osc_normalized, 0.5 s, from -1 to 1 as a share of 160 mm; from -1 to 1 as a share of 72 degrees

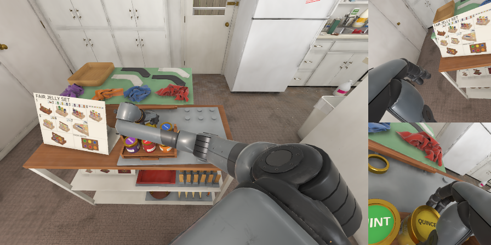R 655 -186 120, -1 0 -100, 42 -91 -1, 68, tips 16 5 124, 27 89 125, 6 89 124, -14 43 56. L 417 422 444, 0 0 -100, -100 0 0, 96, tips 17 13 122, 29 -106 123, 6 -107 125, -18 -107 121. Base. Head -35 46. Camera 117 -45 693, 57 -40 -72, -57 -82 0

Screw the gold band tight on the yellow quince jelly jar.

[0.006, -0.001, 0.000, 0.005, 0.001, 0.681, -0.48, 0.001, -0.012, 0.000, 0.000, 0.000, 0.000, 0.000, 0.009, 0.000, -0.001, -0.011, 0.036, 0.000, 0.000, 0.000, 0.000, 0.000, 0.000, -1.00, 0.000, 0.000, 0.000, 0.000, 0.000, 0.000, 0.000, 0.000, 0.000, 0.000, 0.000, 0.000, 0.000, 0.000, 0.000, 0.000, 0.000]
